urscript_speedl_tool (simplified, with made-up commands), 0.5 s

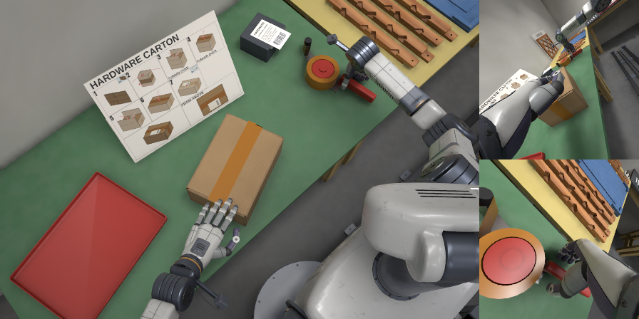R 355 1196 767, -16 97 -20, 59 26 76, 60, tips 15 9 125, 21 84 126, 4 84 125, -13 85 122, -27 86 109. L -59 1085 225, 16 93 33, -40 36 -84, 34, tips 55 -92 66, 26 -137 105, 5 -145 109, -17 -133 108, -41 -114 95. Base. Camera 2030, 0 93 38, 100 0 0

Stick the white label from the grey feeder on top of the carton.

right: speedl(in_tool([0.000, -0.001, -0.110, 0.00, 0.00, 0.00]), a=5)
right: rq_move(96)
right: set_thumb([0.000, 0.000, 0.000])
right: set_index([0.000, 0.000, 0.000])
right: set_middle([0.000, 0.000, 0.000])
right: set_ring([0.000, 0.000, 0.000])
right: set_little([0.000, 0.000, 0.000])
left: speedl(in_tool([0.000, 0.000, 0.000, 0.00, 0.00, 0.00]), a=5)
left: rq_move(165)
left: set_thumb([0.000, 0.000, 0.000])
left: set_index([0.000, 0.000, 0.000])
left: set_middle([0.000, 0.000, 0.000])
left: set_ring([0.000, 0.000, 0.000])
left: set_little([0.000, 0.000, 0.000])
set_base([0.000, 0.000, 0.000])
